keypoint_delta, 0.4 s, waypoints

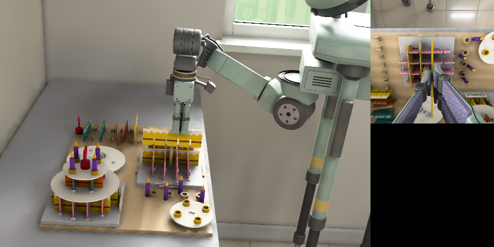R 30 606 1254, 0 100 0, 1 0 -100, 2. Camera 1570, 3 43 90, 100 -7 0

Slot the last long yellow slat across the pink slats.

R500527500499500495499500504
